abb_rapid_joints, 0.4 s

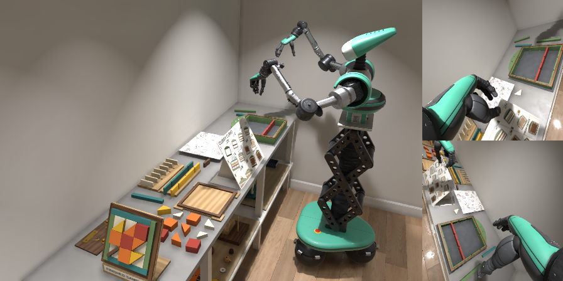R joints 85 44 -32 86 79 -106 0, 497 -254 565, -1 0 -100, 82 57 -1, 96, tips 15 -12 123, 21 106 124, 4 106 125, -13 107 122, -28 104 102. L joints 67 49 -34 95 75 -90 -2, 529 239 437, 1 0 -100, -82 57 0, 21, tips 15 -29 125, 23 -65 126, 6 -65 125, -10 -40 66, -22 -39 59. Torso joints 378. Base. Camera -60 2195 1089, 38 -82 -43, -91 -42 0
T_ROB_R: MoveAbsJ [85.2,43.9,-32.1,86.2,78.6,-106.3,-0.5], vmax, fine, tool0;
T_ROB_R: g_MoveTo 96.0;
T_ROB_R: Set_thumb [15.1,-12.1,123.1];
T_ROB_R: Set_index [21.1,105.7,124.2];
T_ROB_R: Set_middle [4.0,106.4,125.3];
T_ROB_R: Set_ring [-12.5,106.8,121.6];
T_ROB_R: Set_little [-28.1,104.4,102.2];
T_ROB_L: MoveAbsJ [66.8,49.3,-34.0,94.8,75.3,-89.8,-2.0], vmax, fine, tool0;
T_ROB_L: g_MoveTo 21.3;
T_ROB_L: Set_thumb [15.2,-28.7,124.9];
T_ROB_L: Set_index [23.4,-65.1,125.6];
T_ROB_L: Set_middle [6.3,-64.8,125.4];
T_ROB_L: Set_ring [-9.7,-40.1,66.1];
T_ROB_L: Set_little [-21.6,-38.8,59.3];
Set_torso [378.4];
Set_base [0.0,0.0,0.0];

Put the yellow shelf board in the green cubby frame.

T_ROB_R: MoveAbsJ [85.3,43.8,-32.2,86.2,78.5,-106.4,-0.3], vmax, fine, tool0;
T_ROB_R: Set_thumb [14.9,-12.0,123.1];
T_ROB_R: Set_index [21.1,105.6,124.3];
T_ROB_R: Set_middle [3.9,106.3,125.3];
T_ROB_R: Set_ring [-12.6,106.7,121.6];
T_ROB_R: Set_little [-28.2,104.3,102.2];
T_ROB_L: MoveAbsJ [66.8,49.5,-33.9,94.8,75.5,-89.7,-2.1], vmax, fine, tool0;
T_ROB_L: g_MoveTo 21.2;
T_ROB_L: Set_thumb [15.3,-28.8,124.9];
T_ROB_L: Set_ring [-9.7,-40.3,65.9];
T_ROB_L: Set_little [-21.1,-38.9,58.7];
Set_base [28.8,98.0,-0.1];
